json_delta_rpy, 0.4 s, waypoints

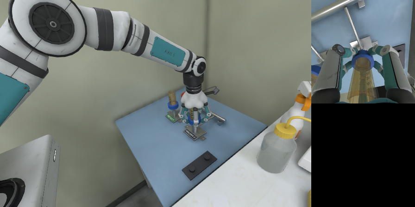R 703 84 91, 0 0 -100, -94 -35 0, 52, tips 0 -35 147, 33 -10 146, 20 27 146, -20 27 147, -33 -11 146. Base. Camera 385 -306 538, 30 78 -56, 87 -46 -17

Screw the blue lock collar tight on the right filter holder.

{"arm": {"position": {"x": -0.1, "y": -0.5, "z": 2.4}, "rotation": {"roll": 0.0, "pitch": 0.0, "yaw": 2.0}, "grip": 0.35, "thumb": {"thumb_x": 0.0, "thumb_y": -1.4, "thumb_z": 0.0}, "index": {"index_x": 1.1, "index_y": -0.1, "index_z": 0.0}, "middle": {"middle_x": 0.0, "middle_y": 0.9, "middle_z": 0.0}, "ring": {"ring_x": -0.1, "ring_y": 1.0, "ring_z": 0.0}, "little": {"little_x": -1.3, "little_y": -0.2, "little_z": 0.1}}, "base": {"forward": -0.3, "left": 0.0, "turn_left": 0.0}}
